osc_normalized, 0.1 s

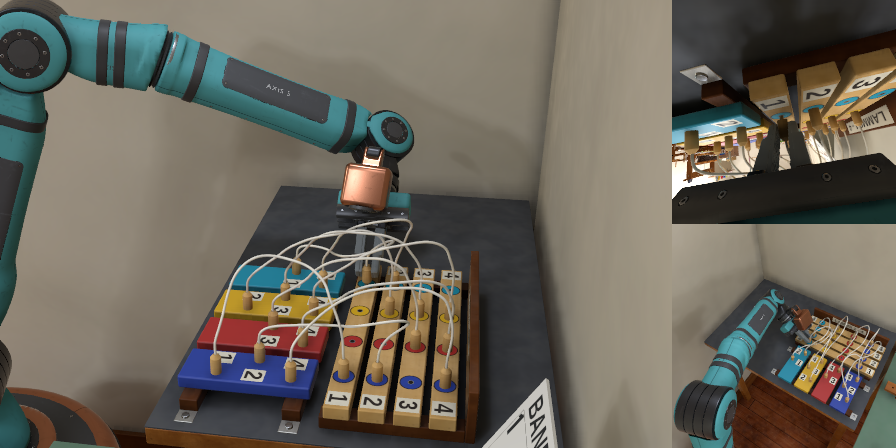R 623 -389 61, -51 -61 -61, 77 -64 0, 13. Base. Camera 44 -1278 642, 46 78 -43, 86 -51 0

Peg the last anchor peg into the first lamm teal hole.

[0.009, 0.014, -0.001, 0.000, 0.000, 0.000, 1.00, 0.000, 0.000, 0.000]
